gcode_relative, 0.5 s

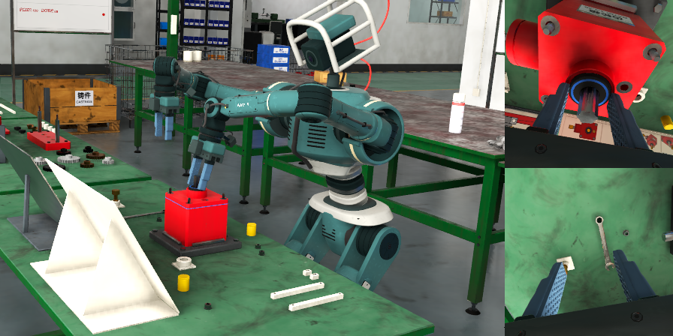R 431 -311 247, 1 0 -100, 0 100 0, 56. L 489 1 173, 27 -1 -96, 0 100 -1, 45. Base. Camera 1423 1582 654, -56 -80 -23, -82 56 6

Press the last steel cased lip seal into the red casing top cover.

T2 G91 G1 X-0.1 Y-0.1 Z-1.3 A0.1 B-0.1 C0.0 S60.1
